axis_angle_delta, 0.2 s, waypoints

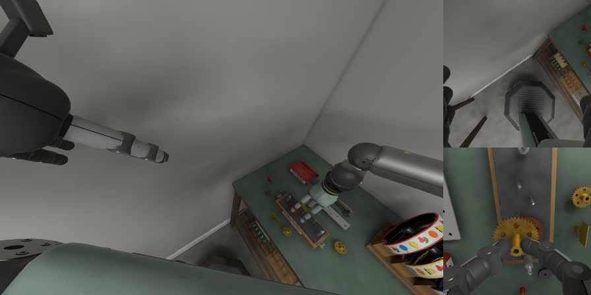R 424 -322 133, 0 0 -100, -64 77 0, 7, tips 0 -15 145, 23 88 140, 0 10 146, -23 88 139. L 243 194 594, 42 0 -91, 1 -100 0, 126, tips 0 76 145, 23 -74 147, 0 -74 147, -23 -74 147. Base. Camera 130 11 751, 66 10 -74, 15 -99 0

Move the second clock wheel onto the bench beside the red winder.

right position: 10.6 3.7 -3.0; rotation: 0.11 0.68 -0.72 0.6; gripper: 0.0; thumb: 0.0 0.4 -0.2; index: 0.0 -0.6 0.3; middle: 0.0 -0.8 -0.3; ring: 0.0 -0.6 0.3
left position: 0.1 -0.1 0.0; rotation: 0.75 -0.03 0.66 0.1
base: 0.0 0.0 0.0
